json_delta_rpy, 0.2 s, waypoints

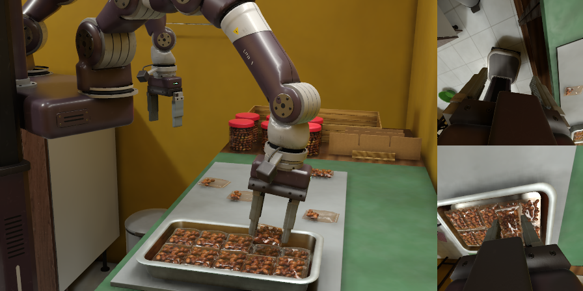R 66 -655 867, -7 13 -99, 52 -84 -15, 46. L 349 -31 919, 0 0 -100, 0 -100 0, 94. Base. Camera -606 -1205 1248, 68 68 -26, 71 -70 1

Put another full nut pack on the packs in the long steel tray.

{"right": {"position": {"x": -1.0, "y": 1.8, "z": -12.2}, "rotation": {"roll": -0.1, "pitch": 0.0, "yaw": 0.0}, "grip": 0.39}, "left": {"position": {"x": -0.2, "y": -0.3, "z": 0.1}, "rotation": {"roll": -0.1, "pitch": 0.0, "yaw": 0.0}}}
